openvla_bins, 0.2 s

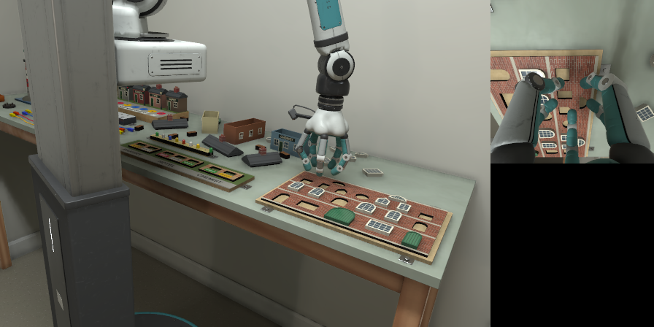R 195 7 981, -6 94 35, 100 5 3, 52, tips 0 -34 147, 32 -11 147, 20 28 146, -20 28 147, -33 -11 146. Base. Camera 1244, 6 -94 -35

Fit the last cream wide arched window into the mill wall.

138 115 163 127 134 130 84 128 128 128 128 128 128 128 128 128 128 128 128 128 128 128 128 128 128
